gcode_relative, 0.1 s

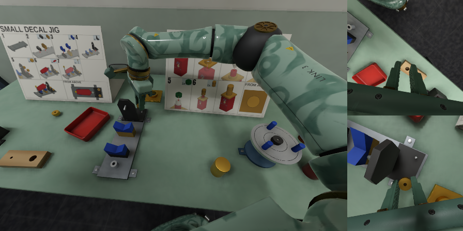R 578 -1 862, -5 19 -98, 97 23 0, 25. L 397 319 986, 0 1 -100, -9 100 1, 20. Base. Camera 213 -23 1208, 61 -19 -77, -31 -95 0

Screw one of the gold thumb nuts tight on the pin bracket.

T1 G91 G1 X0.3 Y0.1 Z-2.1 A0.0 B0.0 C0.0 S0.0
